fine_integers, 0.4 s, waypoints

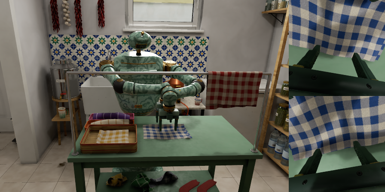R 410 162 52, 0 -1 -100, 0 -100 1, 78. L 533 170 55, -1 1 -100, 0 100 1, 78. Base. Camera 1602 -26 596, -95 5 -30, 4 100 2
41038,16243,5210,31295,-16,-14,7751,53309,16981,5473,76,-31297,-185,7832,0,0,0

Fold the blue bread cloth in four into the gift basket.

41394,16582,1561,31307,51,5,7751,53403,17155,1667,102,-31315,-117,7832,-7,-10,0
